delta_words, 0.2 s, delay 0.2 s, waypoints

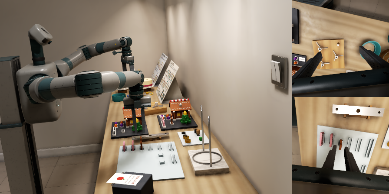R -74 537 1574, 0 100 0, 100 0 2, 26. L -151 418 2323, 0 100 0, -40 0 92, 128. Base. Camera 643, -2 23 97, 100 8 0

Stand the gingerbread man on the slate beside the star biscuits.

R down 15 close 4 L right 0 tipaway 0 B500500500
